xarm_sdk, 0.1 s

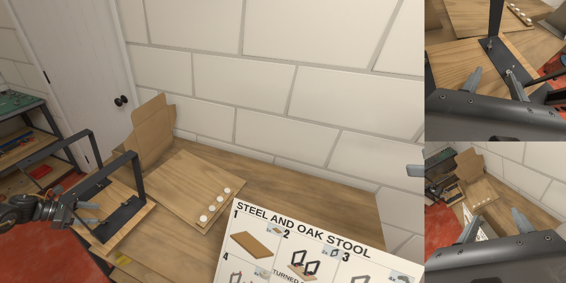R 481 -317 472, 58 58 -57, 71 -70 0, 70. L 495 524 59, 42 -72 -55, -86 -51 0, 56. Base. Camera 134 17 730, 79 14 -60, 18 -98 0
right.set_servo_cartesian([480.9, -317.2, 471.5, 179.7, -55.1, 45.5])
right.set_gripper_position(539)
left.set_servo_cartesian([495.4, 524.3, 59.0, 180.0, -56.9, -59.6])
left.set_gripper_position(431)
base.move(0.0, 0.0, 0.0)

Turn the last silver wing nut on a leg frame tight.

right.set_servo_cartesian([482.2, -317.7, 470.9, 179.7, -55.1, 45.4])
left.set_servo_cartesian([521.5, 516.0, 57.8, 180.1, -56.7, -59.6])
left.set_gripper_position(429)
